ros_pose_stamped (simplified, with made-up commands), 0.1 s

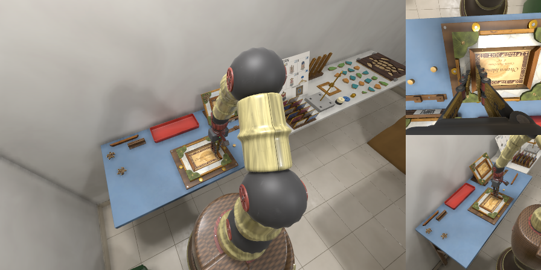R 435 -178 54, 0 0 -100, 9 100 0, 12. Base. Camera 39 151 899, 50 -30 -81, -52 -86 0
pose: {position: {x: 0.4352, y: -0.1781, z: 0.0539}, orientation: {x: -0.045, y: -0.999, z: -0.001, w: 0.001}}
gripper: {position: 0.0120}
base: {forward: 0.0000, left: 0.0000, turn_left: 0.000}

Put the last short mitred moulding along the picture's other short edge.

pose: {position: {x: 0.4357, y: -0.1782, z: 0.0501}, orientation: {x: -0.045, y: -0.999, z: -0.001, w: 0.002}}
gripper: {position: 0.0002}
base: {forward: 0.0000, left: 0.0001, turn_left: 0.000}
